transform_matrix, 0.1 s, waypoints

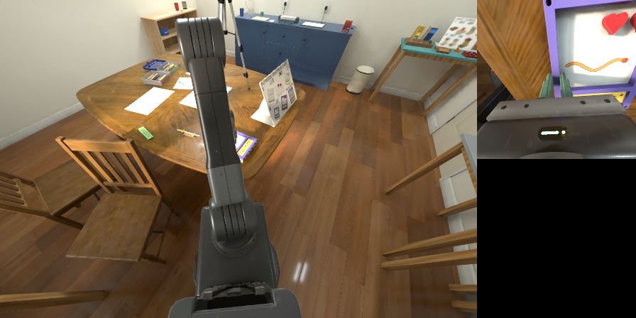R 501 5 41, 0 0 -100, 82 -57 0, 13. Base. Camera -94 -5 725, 61 -5 -79, -8 -100 0
matrix: 0.574 0.819 0.001 0.501 0.819 -0.574 -0.001 0.005 0.000 0.001 -1.000 0.041; gripper: 0.013
base: 0.000 0.000 0.000

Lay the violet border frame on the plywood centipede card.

matrix: 0.577 0.817 0.001 0.501 0.817 -0.577 0.000 0.005 0.001 0.001 -1.000 0.041; gripper: 0.031
base: 0.000 0.000 -0.001
